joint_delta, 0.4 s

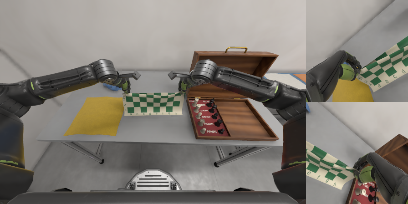R joints 84 46 -80 114 54 -83 69, 510 -160 142, 1 0 -100, 100 -3 1, 0, tips 17 44 122, 23 58 125, 5 56 124, -10 43 56, -22 42 51. L joints 87 44 -84 113 55 -80 68, 515 144 140, 1 0 -100, -100 3 -1, 0, tips 16 -45 122, 23 -54 124, 5 -53 123, -10 -43 56, -22 -41 51. Torso joints 344. Base. Head 0 49. Camera 101 0 530, 66 0 -75, 0 -100 0

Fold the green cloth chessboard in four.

R525469516443527491465500t501520490i498488495m500490495r500500500l500500500 L522491519450534499452500t502480490i498511496m500509496r499501501l500500500 B500500500
